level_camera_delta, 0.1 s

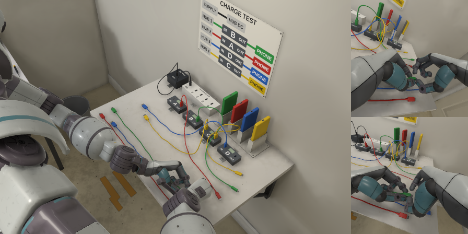R 51 1038 583, -21 94 28, 81 1 59, 11, tips 24 36 134, 26 80 135, 9 54 92. L 31 1037 604, 57 46 -68, -75 -5 -66, 0, tips 25 -44 153, 24 -71 155, 9 -54 81. Base. Camera 1882, 0 73 69, 100 0 0

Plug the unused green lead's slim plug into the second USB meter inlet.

R510481487508500505501t500499500i500500500m500501499 L500500500500500500500t503485495i503516494m500500500 B500500500
